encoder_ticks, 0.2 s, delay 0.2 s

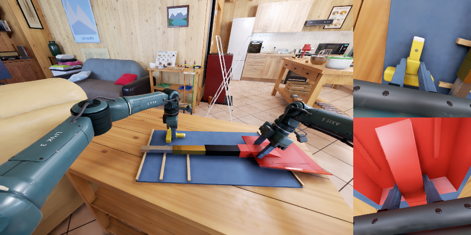R joints 93 26 -107 47 -53 79 -89, 603 -185 35, -10 39 -91, -97 -25 0, 42. L joints 90 23 -96 52 -83 82 -47, 621 191 26, 3 -7 -100, -97 -25 -1, 24. Torso joints 262. Base. Camera 116 26 435, 83 25 -50, 29 -96 0
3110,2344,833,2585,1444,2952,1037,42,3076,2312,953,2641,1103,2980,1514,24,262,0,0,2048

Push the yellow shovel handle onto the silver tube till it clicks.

3111,2349,833,2594,1442,2944,1038,32,3098,2326,950,2658,1114,2996,1517,0,262,0,0,2048
